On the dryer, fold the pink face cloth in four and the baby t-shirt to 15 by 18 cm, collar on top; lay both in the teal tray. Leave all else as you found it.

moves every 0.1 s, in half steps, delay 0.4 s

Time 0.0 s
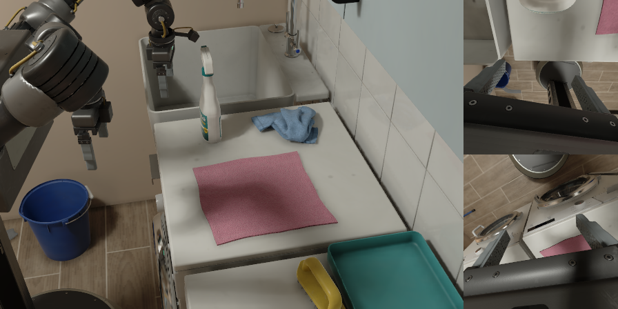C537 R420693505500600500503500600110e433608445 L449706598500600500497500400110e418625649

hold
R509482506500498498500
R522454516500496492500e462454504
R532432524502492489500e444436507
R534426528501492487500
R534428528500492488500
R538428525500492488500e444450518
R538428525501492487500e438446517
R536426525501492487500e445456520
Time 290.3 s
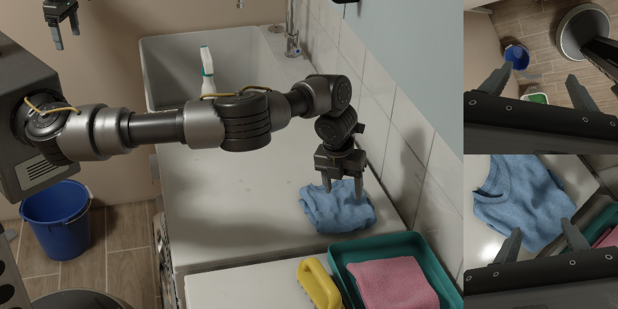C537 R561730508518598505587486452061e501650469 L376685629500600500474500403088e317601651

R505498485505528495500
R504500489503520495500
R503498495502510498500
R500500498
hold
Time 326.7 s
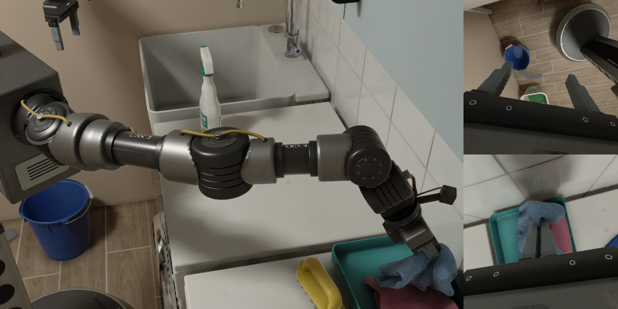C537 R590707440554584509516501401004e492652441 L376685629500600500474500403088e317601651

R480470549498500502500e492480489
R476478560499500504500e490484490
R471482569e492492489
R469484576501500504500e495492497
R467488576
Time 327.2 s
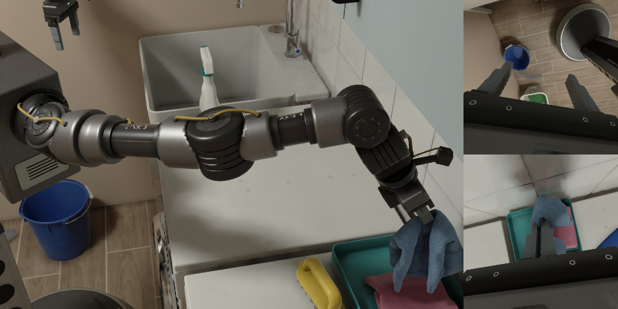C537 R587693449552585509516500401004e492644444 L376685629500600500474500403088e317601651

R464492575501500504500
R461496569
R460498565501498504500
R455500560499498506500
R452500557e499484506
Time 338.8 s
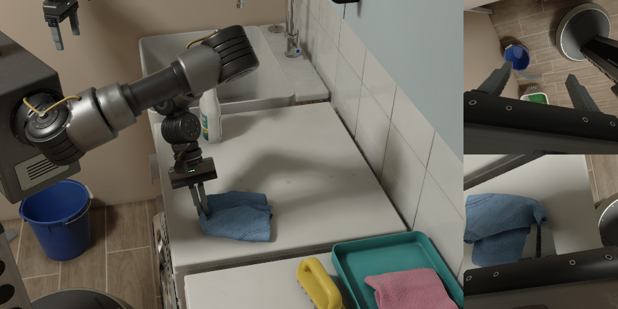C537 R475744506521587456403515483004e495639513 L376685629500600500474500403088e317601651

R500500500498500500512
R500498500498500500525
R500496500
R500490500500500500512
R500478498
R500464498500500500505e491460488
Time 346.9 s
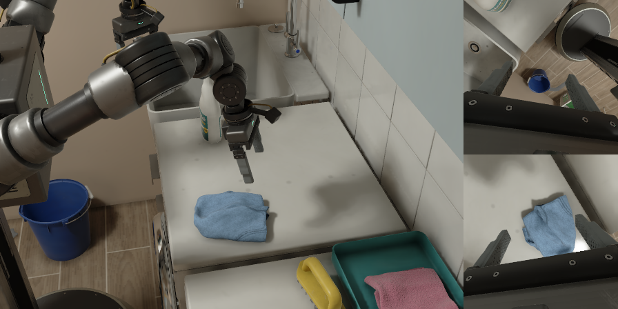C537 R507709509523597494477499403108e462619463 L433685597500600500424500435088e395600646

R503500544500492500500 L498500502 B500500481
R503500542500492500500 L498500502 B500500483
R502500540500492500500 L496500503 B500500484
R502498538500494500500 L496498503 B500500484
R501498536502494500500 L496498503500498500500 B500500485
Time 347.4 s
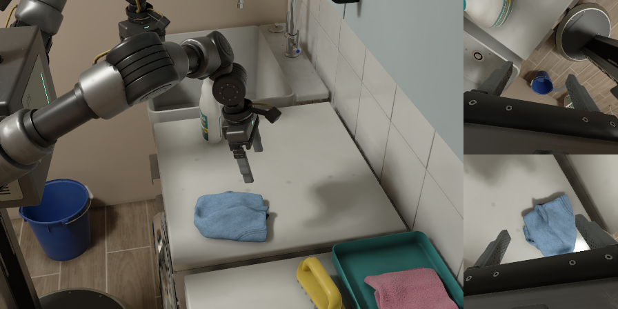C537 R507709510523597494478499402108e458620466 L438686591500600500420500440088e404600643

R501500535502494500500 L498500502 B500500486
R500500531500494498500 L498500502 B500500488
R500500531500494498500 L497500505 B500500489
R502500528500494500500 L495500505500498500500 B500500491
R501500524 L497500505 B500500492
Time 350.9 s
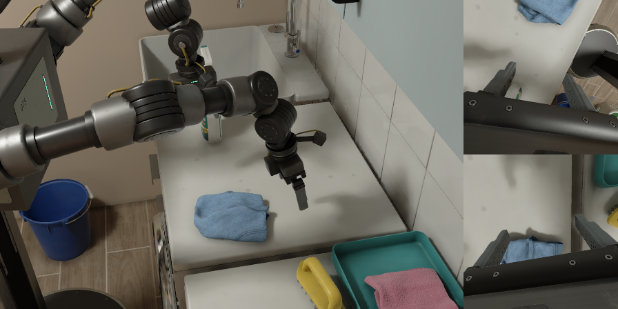C537 R530725503521597507531500405108e459644470 L474702547509599491404506473078e444610608

R492500489504480497486 L525514481498502502491
R488502482508472498500 L537524472498504502500
R485504479508466498478 L544528466498504502494
R483506479507462496500 L546530466496506503500
R482506483507460496491 L544530466496506503495
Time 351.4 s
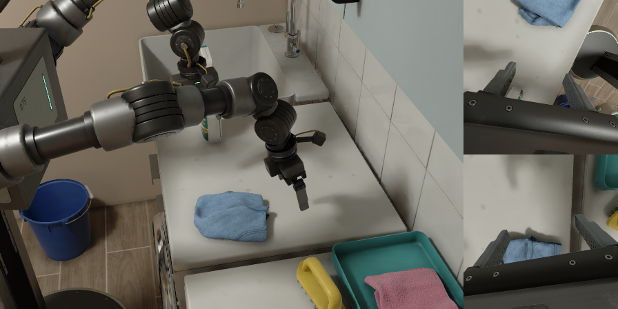C537 R530725503522597509536500407108e460644469 L476703547509599490404506473076e445611607

R481506486508460498500 L543530469496504503500
R483508487508462498492 L541530471496504503494
R483510487510462498500 L541532471496506503500
R481512488510460498491e499514457 L541534471496506503494e516530460
R483510489508460498500e499516465 L537534472496504503500
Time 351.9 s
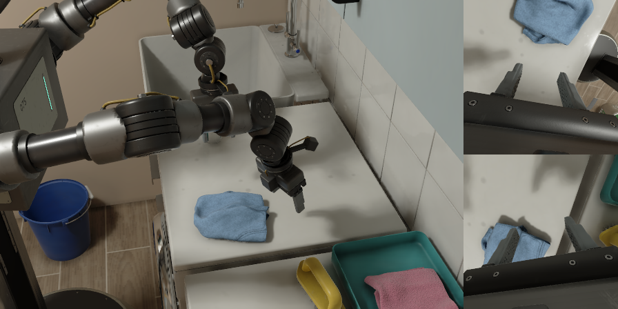C537 R526726498519596521564504423076e460641453 L487711538505599488403502478058e452618598

R482510493507462496494 L536532474496504503496
R483510495507464496500 L536534476496504503500
R481514496508466498495 L534534477498504500500
R481514498506468499500 L536536474498504500500
R479516498506470499496 L537536472498504500497
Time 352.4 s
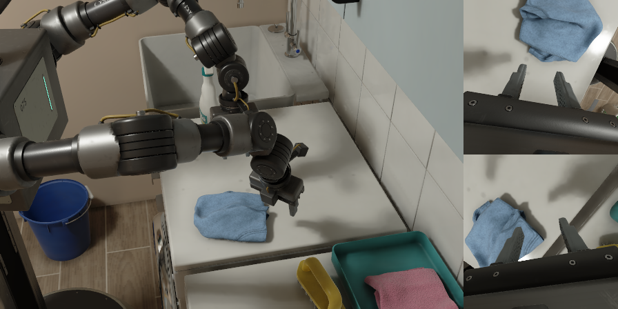C537 R521729495511593534587507451054e459643442 L497719530501599485402498482042e457626588

R479520498506470499500 L536538474498504500500
R481522498505470497495 L532538477498504500500
R483522497505470497500e504528491 L527540480496504503500
R484524499506472499497 L521538485498502502497
R488528500506474499500 L512540491498502500500
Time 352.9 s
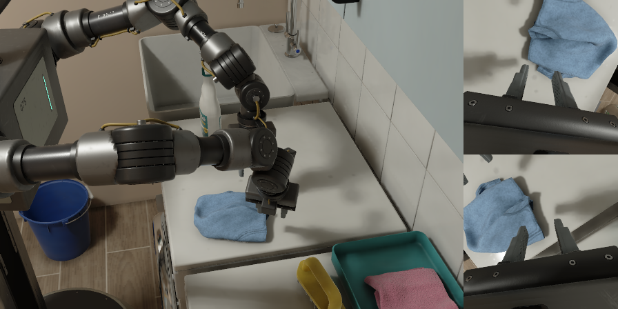C537 R516733495502591542597508479044e459645438 L507728524498599483401496486039e461637576

R492530502504478499500 L505540497e504538491
R498532500502488500500 L500540500e506540501
R498534502 L498538500500500500500e506540499
R500530500 L500532500
R500522498 L500524498
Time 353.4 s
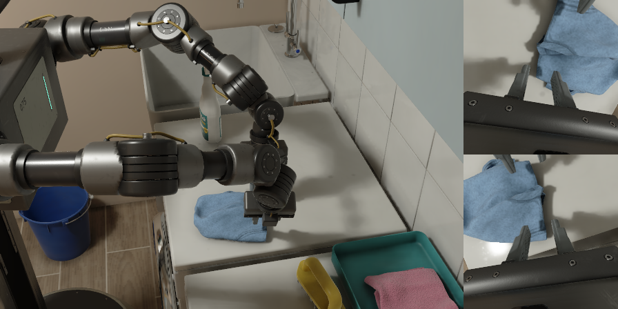C537 R513739494493589545600506504036e460651437 L512739520496598481401494489036e462648567

R500512498
L498502500
hold
hold
hold
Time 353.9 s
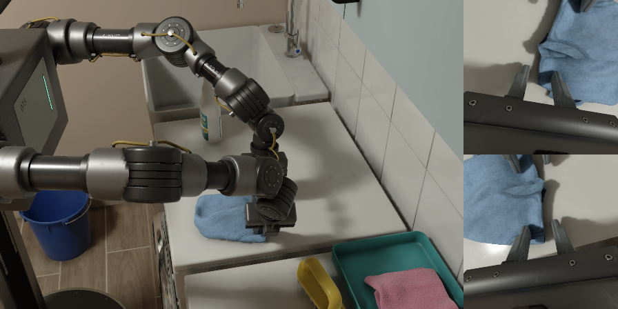C537 R512747494491589546600506508036e461657439 L512747519496598481401494489036e463657566

R500500500 L500500500
R498504502 L500504500
R498506502 L500510500
L500510500
R500504500 L500508500
R500504502 L500506498
R500504502 L500506498
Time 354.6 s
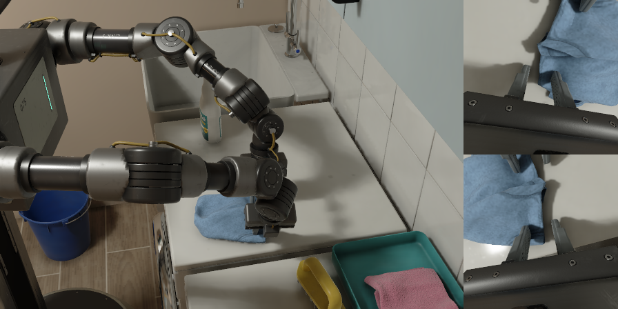C537 R512747494491589546600506508036e461657439 L512747520496598481401494489036e463657566

R498504502 L500504500
R498504502500500500493 L498504500500500500493
R496502501 L496504499
R494502499500500500486 L494504499500500500486
R492500500 L494504499
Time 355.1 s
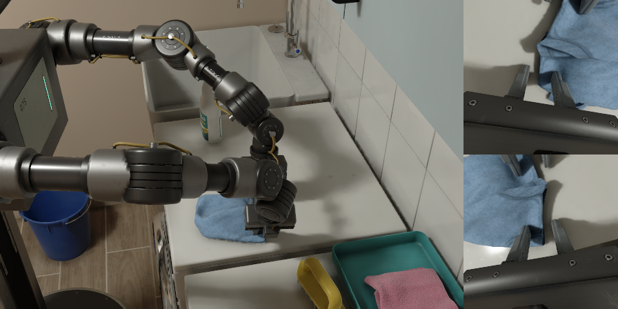C537 R512748495491589546600506508036e461658440 L512749519496598481401494489036e463659565

R492500500500500500490 L492504500500500500490
R492502500500500500490 L491504498500500500490
R492504500500500500494 L492504500500500500494
R492504502500500500494 L490504500500500500494
R492504500 L490504500
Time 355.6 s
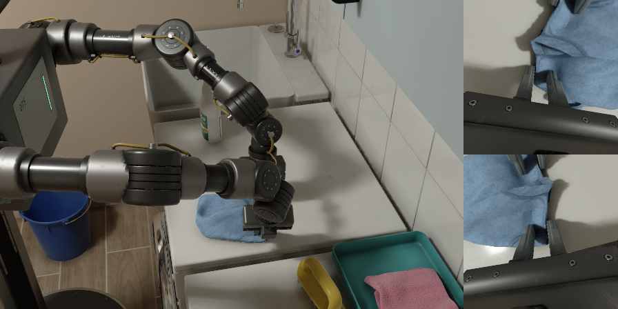C537 R511749495491589546600506508022e461658439 L511749519496598481401494489021e463658566

hold
R496504501 L496506499
hold
L498504500
hold
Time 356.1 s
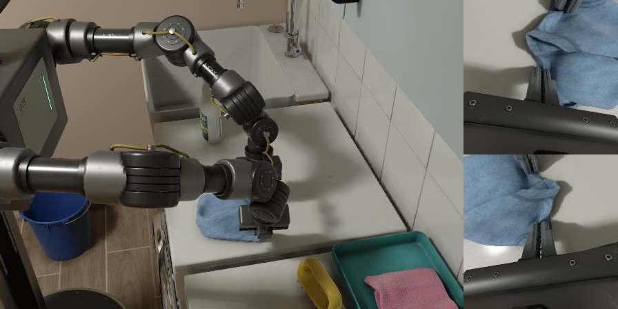C537 R509749495492589546600505508004e461657437 L509749519496598481401494489003e464657568

hold
R500496500 L498494500
R498486500500498500500 L496484503502502498500
R498474500502498498500 L497472507
R496464501501498496500 L494462509501502496500
R496462499499498496500 L492458510501502496500
R496462499499498496500 L492458510501502496500
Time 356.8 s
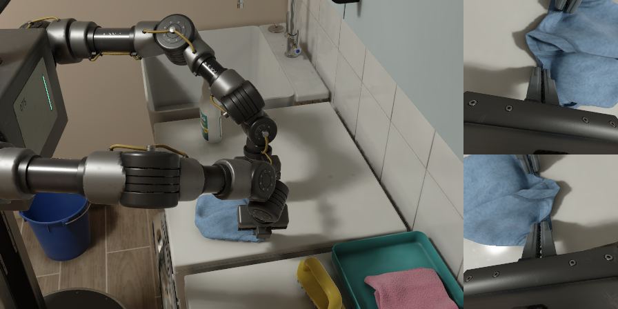C537 R508748495491589546600506508004e461657436 L508748519496598481401494489002e464657569

R494466499499500496500 L492464512501500496500
R496464499497500495500 L491464514501500496500
R493464497497500495500 L488464513501500496500
R493462497497500495500 L487464517501500494500
R491466498497500495500 L485464517501500494500
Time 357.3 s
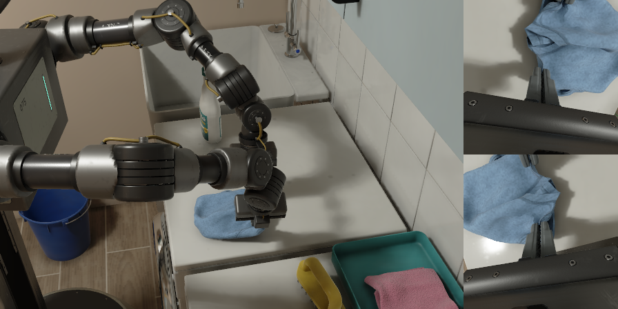C537 R508739495494589546600502509004e459651434 L506739521500598483400498491002e463649574

R491466498497500495500 L486466519501500496500
R489466498497500495500 L484466520501500496500e490464529
R489466496499500494500 L482468520501500496500
R491470496499500496500 L483474518501500496500
R493480495497500496500 L488482513
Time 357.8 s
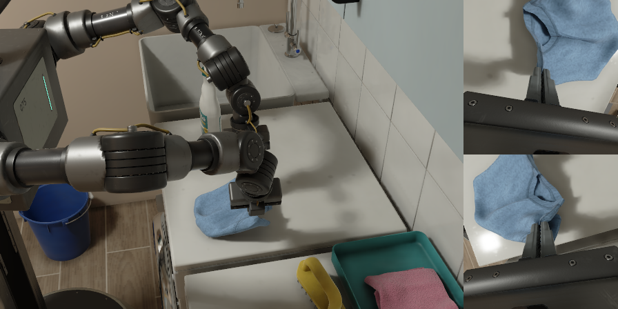C537 R506730494498590543600497509004e457643431 L503730525505598483401503491002e462641582

R498490498 L495490507
R498498500 L498498502500500500500
hold
hold
hold
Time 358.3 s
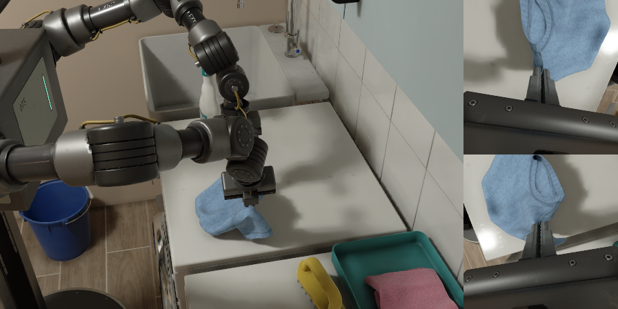C537 R504723493503591541599493509004e454636428 L500723530508598484401507490002e460634589

hold
hold
hold
hold
hold
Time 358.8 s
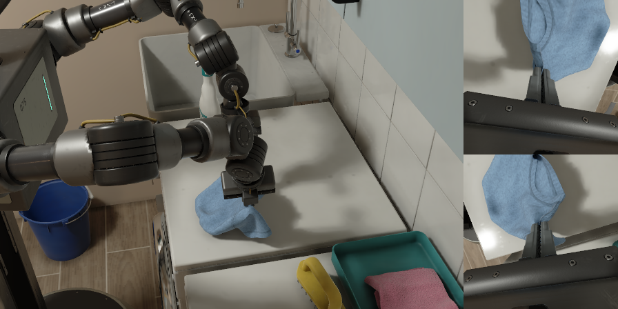C537 R504723493502591541599493509004e454636428 L500723530508598484401507490002e460633589

hold
hold
hold
hold
hold
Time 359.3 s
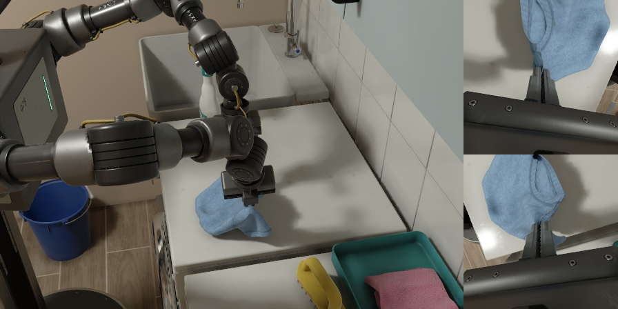C537 R504723493502591541599493509004e454636428 L500723530508598484401507490002e460633589

hold
hold
hold
hold
R500498500 L500496500
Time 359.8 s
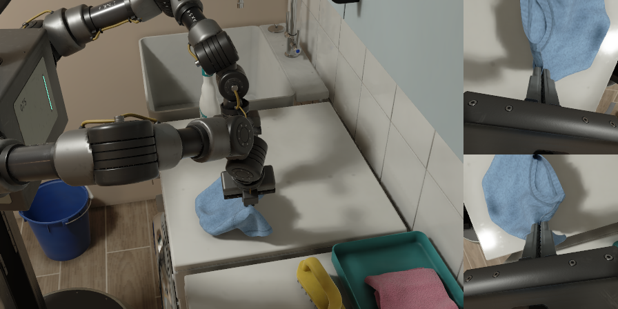C537 R504723493502591541599493509004e454636428 L500723530508598484401507490002e460633589

R494486501502500498500 L495486503500500498500
R488470502501498496500 L487472507501500496500
R484454503501498494500 L480458510501498494500
R483446506498498492500 L478448513500498492500
R485444507498498492500 L481446516502498491500
R490444510498498492500 L486446513503498493500
R496446509500498492500 L491448514501498494500e477458515
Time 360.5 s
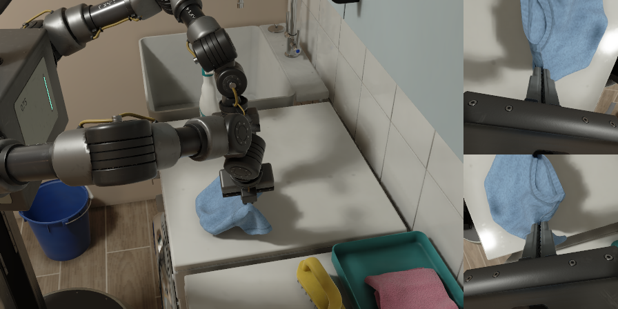C537 R503721494503591542599492510004e452634426 L499721530509598484401508490002e459631591

R496446509500498492500 L493448514501498494500
R498448509500498492500 L495448515502498491500
R498446511498498492500 L497448517502498491500
R502448512498498490500 L501450516502498491500
R507448513498500488500 L506450517502498491500
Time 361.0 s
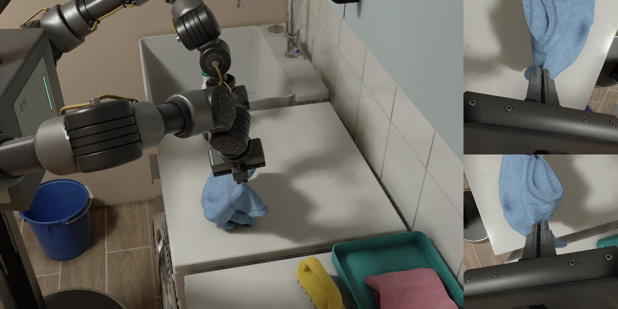C537 R500706496509591541598485512004e448625424 L495707534517598485402515489002e454621596

R513448514500500488500 L510448516502498489500
R519446514500500488500e486466519 L514446518504498489500
R524446516500498488500 L521446520504498489500
R528446517497498486500 L525446521504498489500
R532450518498500488500 L529448521503498487500
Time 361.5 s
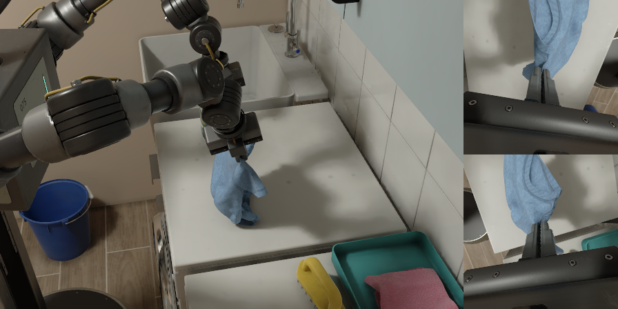C537 R500693498517590540596476513004e443617425 L494694538524596487403523487002e448613600

R535452519500500488500 L533450520503498487500e479474496
R537456519499500486500 L535454519503498487500
R539458519499500486500 L535456519504498489500
R539460519499500486500 L535460521504496489500
R539466519500500488500 L537464521503496487500
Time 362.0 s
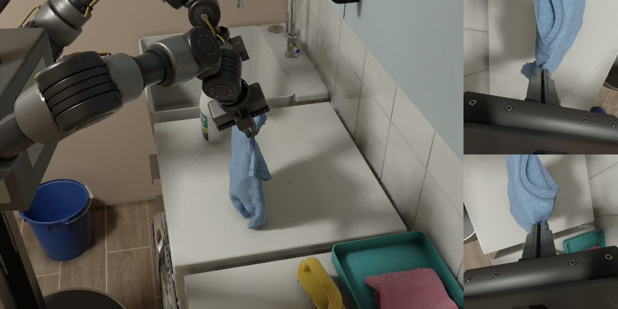C537 R507679502526588539593466514004e441609432 L500680543534593490407533486002e443606601

R541470518500500488500 L539470519503498487500
R542472518500500488500 L541472520503498487500
R544476517499500486500 L543474520505498487500
R548476517499502486500 L547474519505498487500
R553478518501502487500 L551476518503498487500
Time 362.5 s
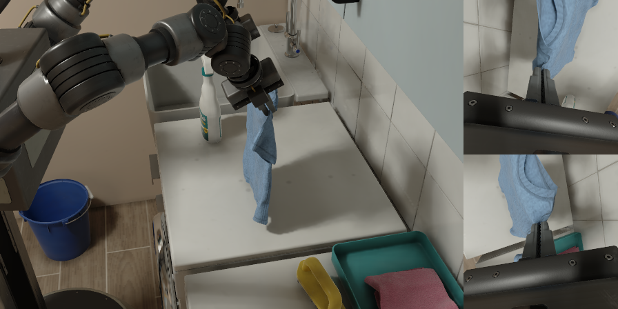C537 R516669507536585539589456515004e441607440 L509669548544589494411543485002e439602600

R555478517501500487500 L553480520503498487500
R557482519499500486500 L557482519503498487500e507504484
R557486519499500486500 L557484519503498487500e509506482
R546490515500500490500 L548488515502498489500
R533492510500500492500 L535492509502498491500
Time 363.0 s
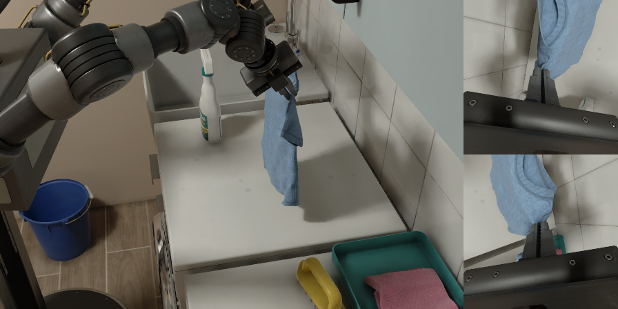C537 R529662512545581538583447514004e443608449 L521662553554584498417553486002e440602598

R519494504 L517496505
L504498501
hold
hold
hold
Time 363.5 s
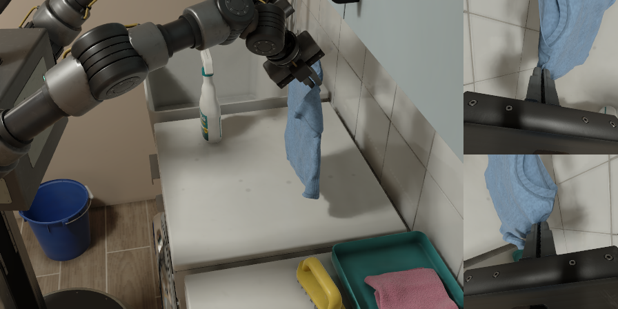C537 R541659516552576538578439515003e447613459 L534659557562579501422561486002e442604594

hold
hold
hold
hold
hold
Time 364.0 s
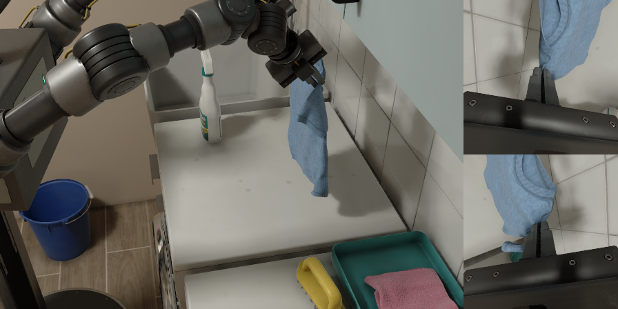C537 R542658516553576538577438515004e447613460 L535659557562578501423562486002e442604594

hold
hold
hold
hold
hold
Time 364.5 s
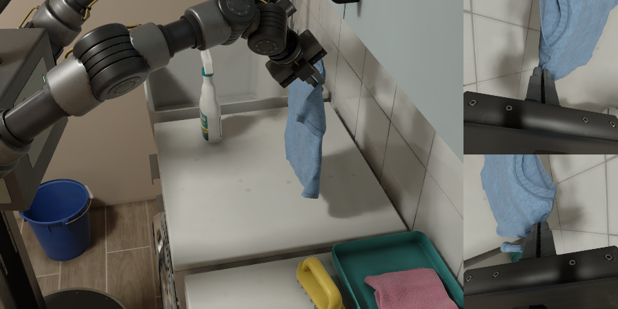C537 R542658516553576538577438515004e447613460 L535659557562578501423562486002e442604594

hold
hold
hold
hold
hold
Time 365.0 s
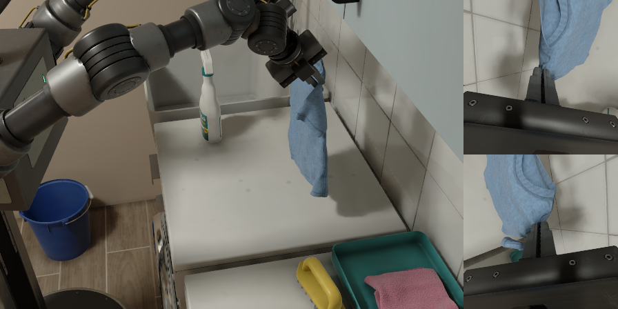C537 R542658516553576538577438515004e447613460 L535659557562578501423562486002e442604594

hold
hold
hold
hold
hold
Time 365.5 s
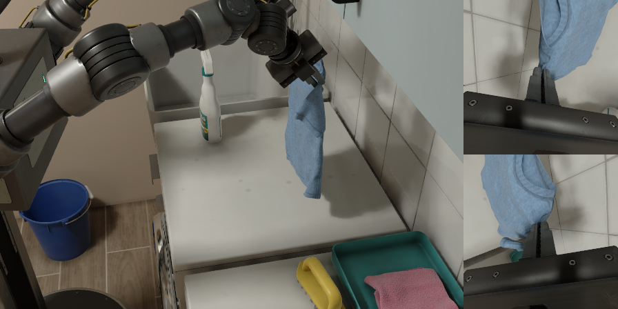C537 R542659516553576538577438515004e447613460 L535659557562578501423562486002e442604594

hold
hold
hold
hold
hold
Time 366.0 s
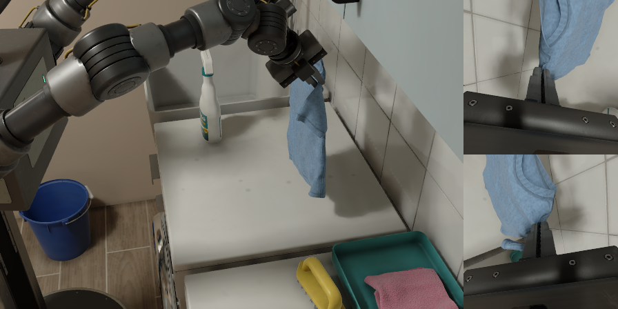C537 R542659516553576538577438515004e447613460 L535659557562578501423562486002e442604594

hold
hold
hold
hold
hold
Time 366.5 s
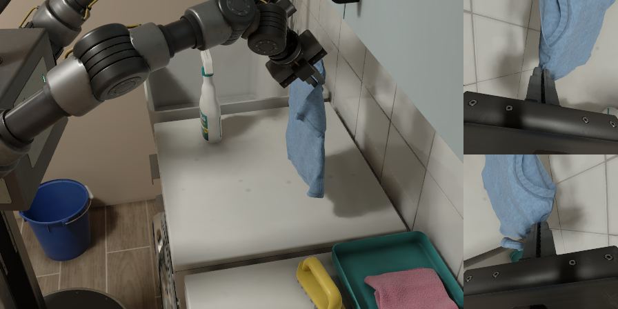C537 R542659516553576538577438515004e447613460 L535659557562578501423562486002e442604594

hold
hold
hold
hold
hold
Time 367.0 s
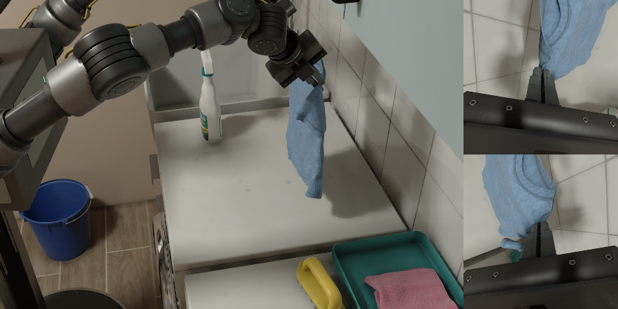C537 R542659516553576538577438515004e447613460 L535659557562578501423562486002e442604594

hold
hold
hold
hold
R506512501 L507512503
